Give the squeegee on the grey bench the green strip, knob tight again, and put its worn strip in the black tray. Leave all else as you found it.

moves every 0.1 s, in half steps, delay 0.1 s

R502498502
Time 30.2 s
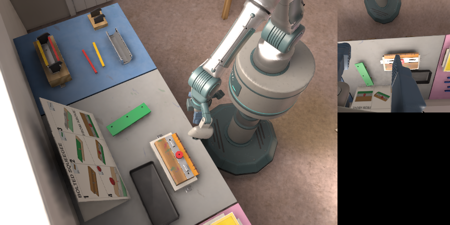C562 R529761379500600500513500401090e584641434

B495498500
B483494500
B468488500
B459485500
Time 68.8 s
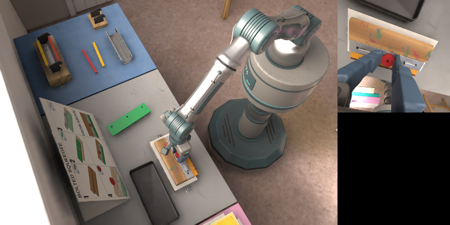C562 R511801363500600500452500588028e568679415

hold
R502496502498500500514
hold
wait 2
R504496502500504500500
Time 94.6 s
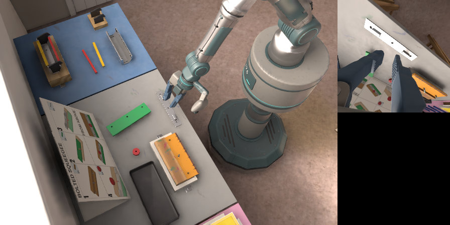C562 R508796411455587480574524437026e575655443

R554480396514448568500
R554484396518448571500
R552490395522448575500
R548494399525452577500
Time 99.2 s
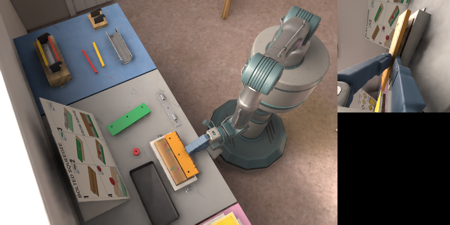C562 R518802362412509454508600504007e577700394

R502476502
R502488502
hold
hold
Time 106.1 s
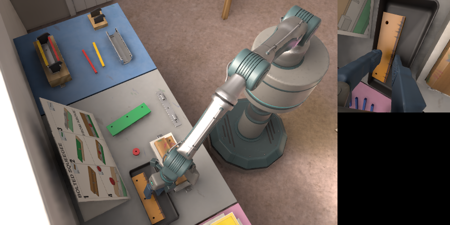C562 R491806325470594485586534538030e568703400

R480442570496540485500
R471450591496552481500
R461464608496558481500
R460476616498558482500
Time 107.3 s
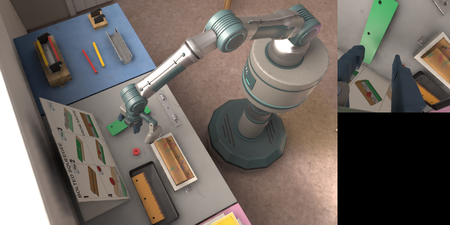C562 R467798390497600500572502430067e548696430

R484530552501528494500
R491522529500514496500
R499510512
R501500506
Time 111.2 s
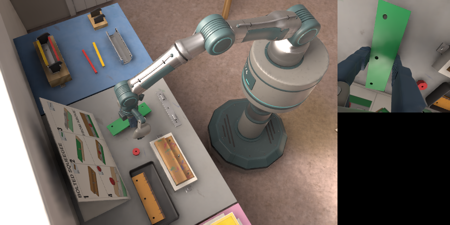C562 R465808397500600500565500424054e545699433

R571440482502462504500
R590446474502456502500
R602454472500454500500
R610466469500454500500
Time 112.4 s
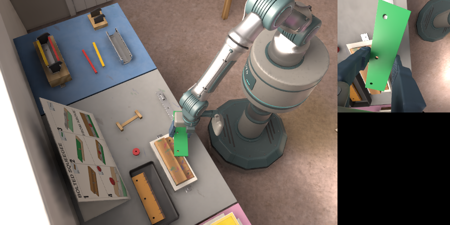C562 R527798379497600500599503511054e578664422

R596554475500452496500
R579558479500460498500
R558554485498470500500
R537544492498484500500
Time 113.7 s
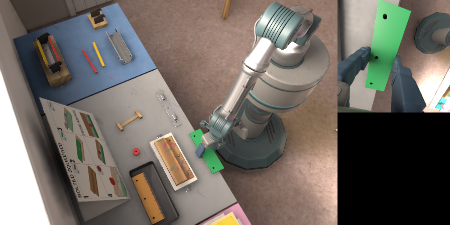C562 R549816372498600499588502547064e582670411

hold
hold
R505496505500500498500
R509494505
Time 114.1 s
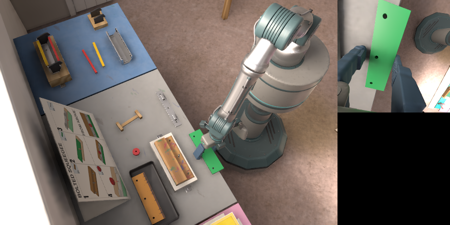C562 R549816372498600500588502547065e582670411

R507490505500500498500
R504484502498500500500
R502474502492504503500
R502464500485508508500
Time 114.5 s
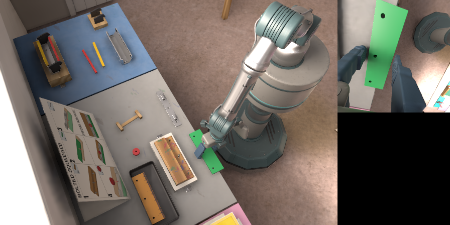C562 R549814372499600499588502547064e583668413

R502454500474514517500
R504450498463518524462
R506454501458520533500
R506460503457522541500
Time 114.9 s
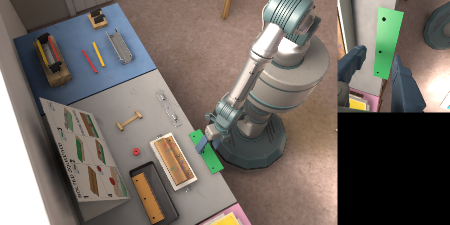C562 R550806372484596479591523534064e589658420

R508468503462520546500
R509474507468514551500
R507484509477510556500
R507492509483506558500
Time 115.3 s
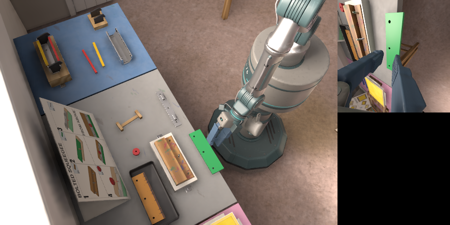C562 R551800373451577460580558513026e596659415

R507504507489502561500
R507512507493500564500
R505516505494498566500
R504520502494496566500
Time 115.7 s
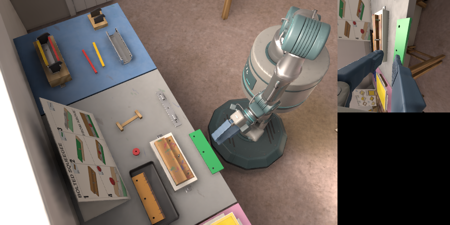C562 R552801374423546456548587507026e600681392

R504522502495496558500
R502522502497498546500
R500516500497500530500
R500512500498500518500
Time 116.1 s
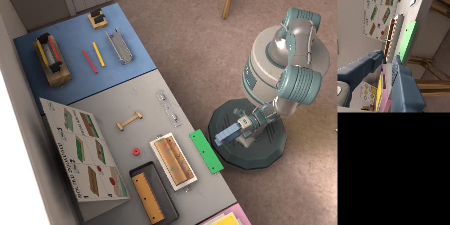C562 R552806374412514454513599505026e602707379

R502506500
hold
hold
hold
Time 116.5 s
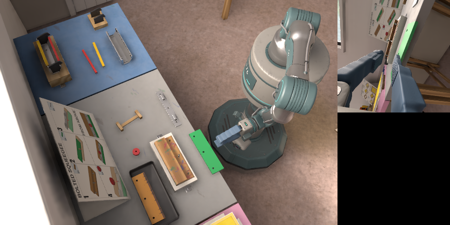C562 R552807374412509454508600505026e602710378

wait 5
R500498500
hold
R500498502
hold
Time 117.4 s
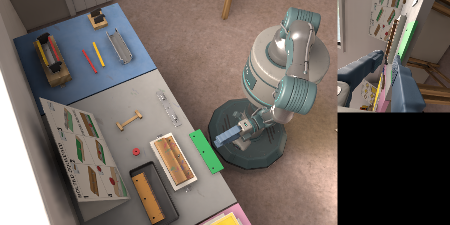C562 R552807374412509454508600505026e602710378

R502498502
R502500502
R500504502498500502500
R500512502
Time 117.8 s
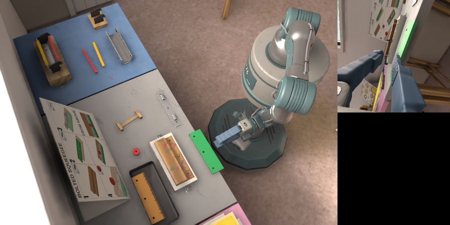C562 R552808374412509454508600504026e601712378

R496524502
R494534499500498500500
R488532497
R483524494
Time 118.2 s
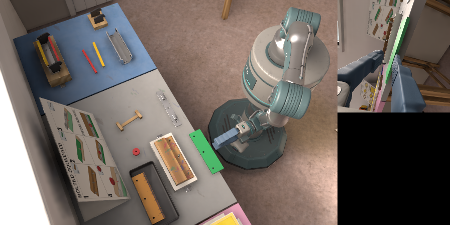C562 R550814373412508453507600504026e599719378

R477510491
R477502489
R479496492
R485494494
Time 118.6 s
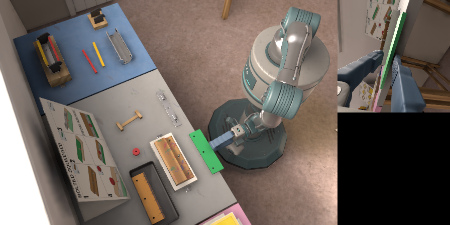C562 R545816371412509453508600504026e594719379

R492492497
R498494498
R500496500
hold
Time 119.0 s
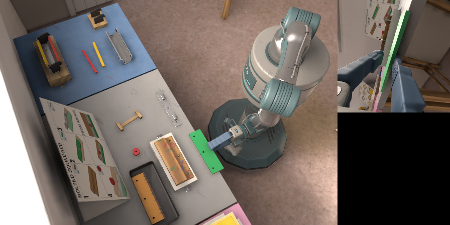C562 R544815370412509453508600504026e593718380

hold
R502496502498500500474
hold
hold
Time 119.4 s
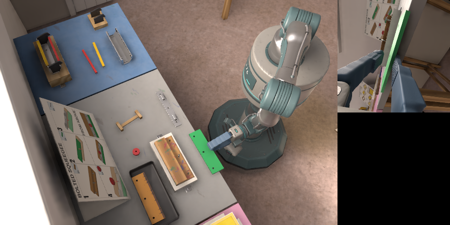C562 R544815370412508453508600503010e593718380

hold
hold
hold
R502492502
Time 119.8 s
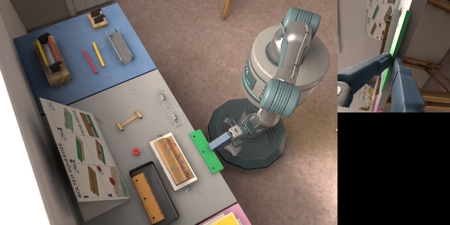C562 R544815370412508453508600503008e593718380

R500486502
R494472501500500500500
R486456498
R471442493
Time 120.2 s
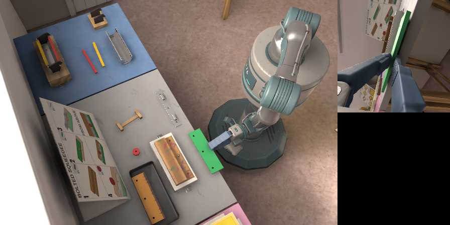C562 R543810370412509453508600504007e592712382

R451438486498500500500
R434444482
R424454477498500500500
R426468477
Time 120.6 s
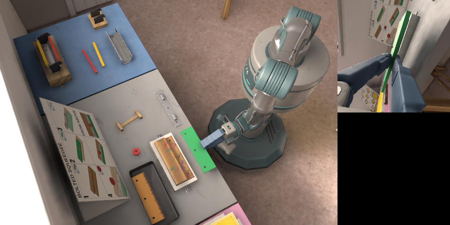C562 R529800366412509453508600503007e583700390

R438480479
R457490485
R475496493
R490496499
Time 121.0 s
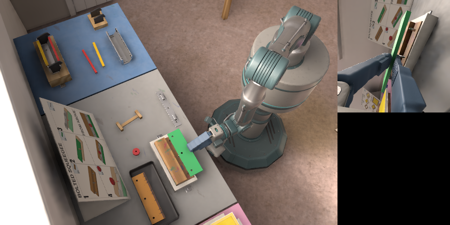C562 R519798362412509453508600503007e578697394

hold
R502496502
hold
R502498502500500502500
hold
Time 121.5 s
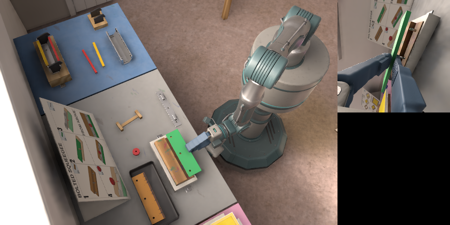C562 R519798362412509453508600503007e578697395

hold
hold
R500496502
R500498502498500502500
R498500502497500506500
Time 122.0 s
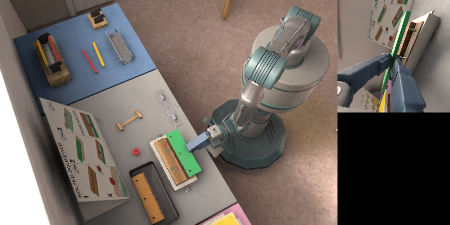C562 R519798362412508453508600503007e577698395

R496502502497500508500
R494504501497498510500
R494506501495498509500
R494512499
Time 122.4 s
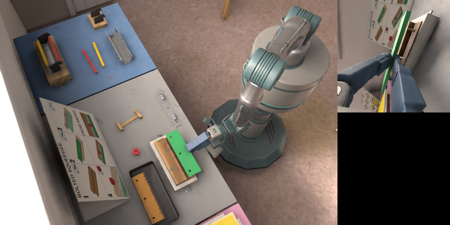C562 R518799362412506453505600502007e576701394

R498514500497500506500
R502518500
R504518502
R502518502
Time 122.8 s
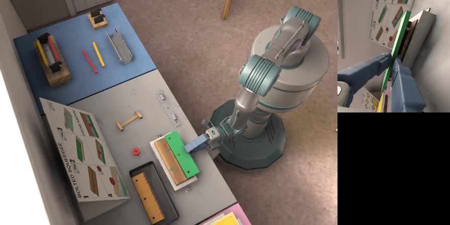C562 R518803362412502453502600501007e575707392

R502518502
R502522502
R500526502
hold
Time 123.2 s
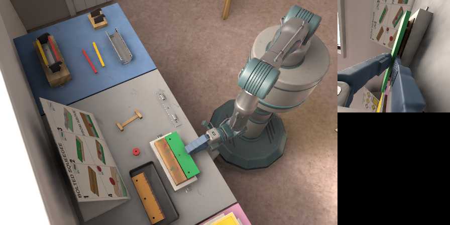C562 R518804362412499453499600499007e574710392

hold
hold
R500518502
R500512502
R502504502
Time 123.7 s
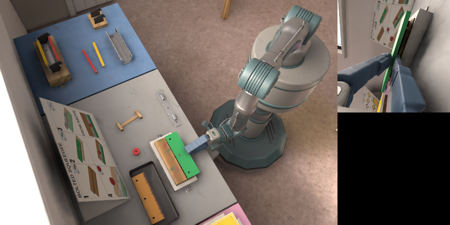C562 R518804362412500453500600499007e575709392

R502498502
R502496502
R502496502500500498510
R502496502500500500505
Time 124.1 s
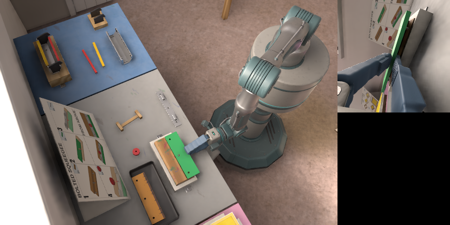C562 R518804362412503453503600501007e575707392

hold
hold
hold
R505496505
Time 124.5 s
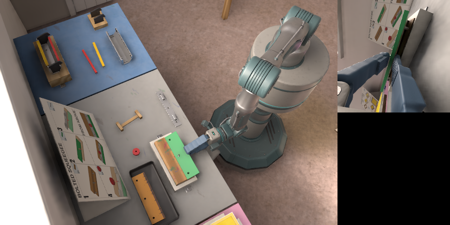C562 R518804362412503453503600501012e575707392

R509496505
hold
hold
R502496504
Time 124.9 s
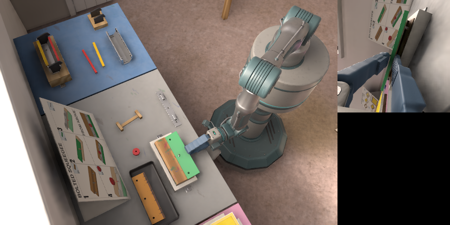C562 R519804362412503453503600501012e575707392

R502496504500500500488
hold
hold
hold
hold
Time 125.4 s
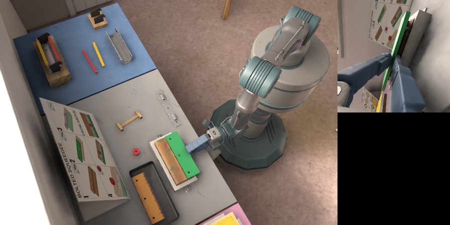C562 R519803363412503453503600501007e575707392

hold
hold
hold
R502500502
R502504502
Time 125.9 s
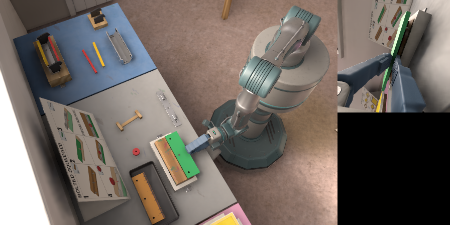C562 R519804363412503453503600501007e575707392

R502510500
R502514500
R502512502
R502508502502500500500
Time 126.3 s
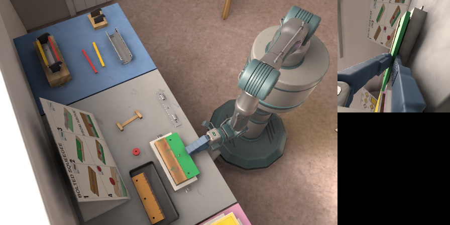C562 R519807362412503453503600501007e575710391

hold
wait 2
R502498502500500500515
hold
hold
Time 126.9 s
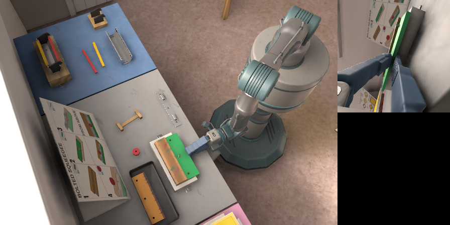C562 R519807362412503453503600501007e575711391

hold
hold
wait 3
R504498504
R505498505
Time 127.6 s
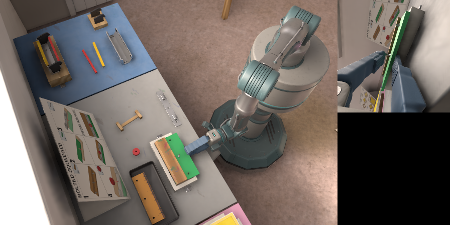C562 R519807363412503453503600502022e575711391

R515498510
R522496515
R530486520499500494500
R527474523496500485500
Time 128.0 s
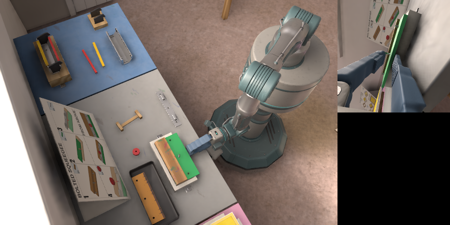C562 R523807365412505453504600502022e577709391

R519462530493504471500
R506456537491508459500
R493456545484514444500
R481464558482520433512
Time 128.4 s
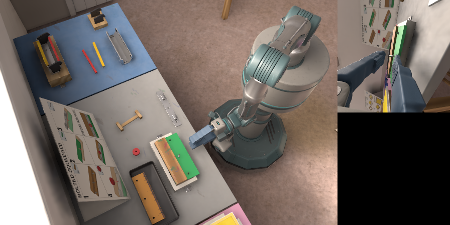C562 R524799372414526456532594493022e579688399

R471472573478528429500
R466480585476534429500
R461490592478540429500
R456496600480544427500
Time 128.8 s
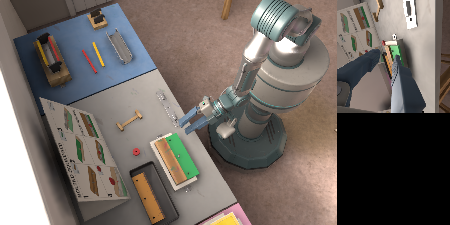C562 R517795388428561467569565467034e578663423

R456504602482548429500
R456508604486548432500
R456516600491550435500
R459520596497550437500
